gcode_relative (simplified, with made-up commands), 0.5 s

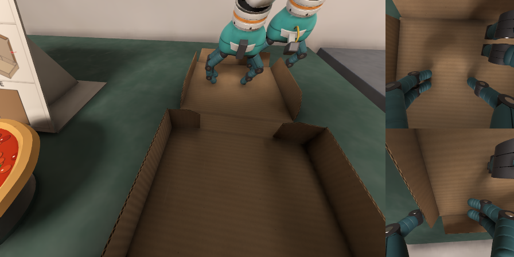R 583 -223 32, 35 -7 -93, 20 98 0, 69, tips 0 -46 142, 12 40 142, -12 40 142. L 536 -104 18, 31 -2 -95, -18 -98 -3, 65, tips 0 41 141, 12 -40 142, -12 -42 142. Base. Head 0 50. Camera 183 0 217, 64 0 -76, 0 -100 0

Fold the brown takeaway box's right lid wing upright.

T1 G91 G1 X0.9 Y8.6 Z3.0 A1.6 B-0.4 C0.7 S53.6
T1 M100 (thumb) 0.0 3.9 -1.3
T2 G91 G1 X0.5 Y0.2 Z-0.4 A-0.2 B0.2 C0.0 S62.7
T2 M100 (middle) 0.0 2.1 0.2
